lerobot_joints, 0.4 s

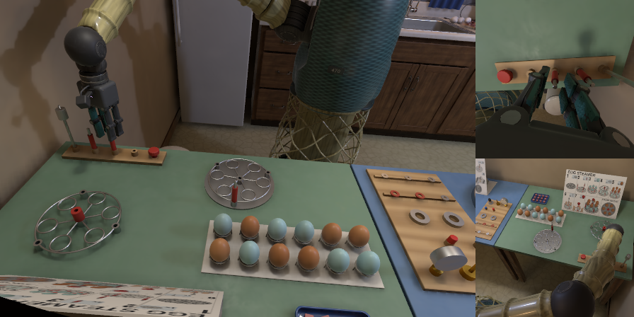R joints 132 44 20 81 -51 -63 8, 810 -541 96, 0 0 -100, 1 -100 0, 30. Torso joints 532. Base. Camera 1285 32 541, -73 -27 -62, -39 92 6
{"j1.pos": 132.1, "j2.pos": 44.3, "j3.pos": 19.6, "j4.pos": 81.3, "j5.pos": -51.2, "j6.pos": -62.7, "j7.pos": 8.0, "grip.pos": 27, "t1.pos": 532.0, "forward.pos": 0.0, "left.pos": 0.0, "turn_left.pos": 0.0}

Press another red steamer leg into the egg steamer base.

{"j1.pos": 130.5, "j2.pos": 44.2, "j3.pos": 19.1, "j4.pos": 81.5, "j5.pos": -51.3, "j6.pos": -60.4, "j7.pos": 8.1, "grip.pos": 27, "t1.pos": 532.0, "forward.pos": 0.0, "left.pos": 0.0, "turn_left.pos": 0.0}
